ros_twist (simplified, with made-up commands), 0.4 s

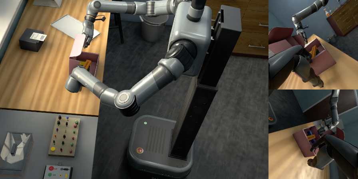R 616 -153 851, 36 25 -90, -35 93 12, 14, tips 17 25 124, 25 67 125, 6 44 75, -13 40 67. L 555 98 802, 8 -33 -94, -15 93 -34, 30, tips 17 6 124, 25 -42 65, 6 -41 61, -13 -37 60. Base. Camera 183 1248 2095, 4 -67 -74, -98 -18 11

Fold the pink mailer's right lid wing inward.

right_twist: {linear: {x: -0.032, y: 0.077, z: 0.014}, angular: {x: -0.23, y: 0.29, z: -0.30}}
right_gripper: {position: 0.014}
right_thumb: {thumb_x: 0.000, thumb_y: 0.000, thumb_z: 0.000}
right_index: {index_x: 0.000, index_y: 0.000, index_z: 0.000}
right_middle: {middle_x: 0.000, middle_y: 0.000, middle_z: 0.000}
right_ring: {ring_x: 0.000, ring_y: 0.000, ring_z: 0.000}
left_twist: {linear: {x: 0.000, y: 0.000, z: 0.000}, angular: {x: 0.00, y: 0.00, z: 0.00}}
left_gripper: {position: 0.030}
left_thumb: {thumb_x: 0.000, thumb_y: 0.000, thumb_z: 0.000}
left_index: {index_x: 0.000, index_y: 0.000, index_z: 0.000}
left_middle: {middle_x: 0.000, middle_y: 0.000, middle_z: 0.000}
left_ring: {ring_x: 0.000, ring_y: 0.000, ring_z: 0.000}
cmd_vel: {linear: {x: 0.000, y: 0.000}, angular: {z: 0.000}}
